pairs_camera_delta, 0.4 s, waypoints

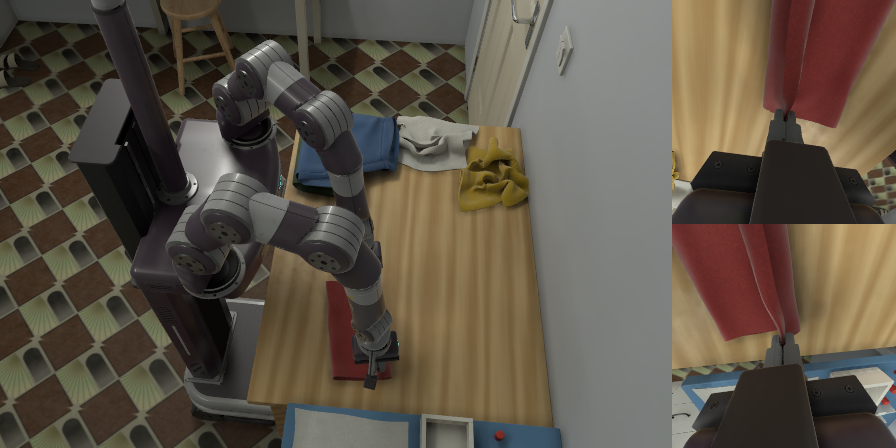R 95 317 1313, 11 57 81, 99 -11 -6, 6. L 71 131 1443, 12 57 82, -99 11 7, 4. Base. Camera 2140, -1 -57 -83

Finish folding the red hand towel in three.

R: position x=-35 y=+15 z=+24 rotation rx=-0.3 ry=+2.1 rz=-1.5 grip=+1 | L: position x=-34 y=+14 z=+22 rotation rx=-0.1 ry=+2.0 rz=-1.7 grip=-4 | base forward=+0 left=+0 turn_left=+0.0
